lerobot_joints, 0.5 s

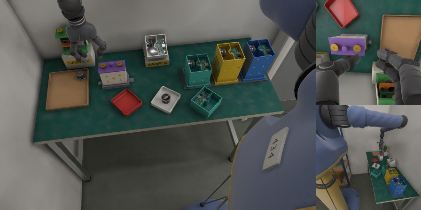R joints 87 56 -103 89 -76 -2 101, 769 -501 188, -2 -2 -100, 93 37 -3, 39, tips 0 -32 177, 15 30 178, -15 30 178. Torso joints 893. Base. Camera 286 126 980, 15 -50 -85, -96 -27 -1
{"j1.pos": 86.6, "j2.pos": 56.4, "j3.pos": -103.0, "j4.pos": 88.9, "j5.pos": -75.6, "j6.pos": -2.2, "j7.pos": 100.8, "grip.pos": 26, "thumb_x.pos": 0.0, "thumb_y.pos": -31.7, "thumb_z.pos": 176.8, "index_x.pos": 15.2, "index_y.pos": 30.5, "index_z.pos": 178.2, "middle_x.pos": -15.2, "middle_y.pos": 30.0, "middle_z.pos": 178.2, "t1.pos": 893.0, "forward.pos": 0.0, "left.pos": 0.0, "turn_left.pos": 0.0}

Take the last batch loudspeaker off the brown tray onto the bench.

{"j1.pos": 81.1, "j2.pos": 47.0, "j3.pos": -100.6, "j4.pos": 69.7, "j5.pos": -71.7, "j6.pos": -0.7, "j7.pos": 116.4, "grip.pos": 26, "thumb_x.pos": 0.0, "thumb_y.pos": -31.6, "thumb_z.pos": 176.9, "index_x.pos": 15.2, "index_y.pos": 30.9, "index_z.pos": 178.3, "middle_x.pos": -15.2, "middle_y.pos": 30.3, "middle_z.pos": 178.3, "t1.pos": 893.5, "forward.pos": 0.0, "left.pos": 0.0, "turn_left.pos": 0.0}
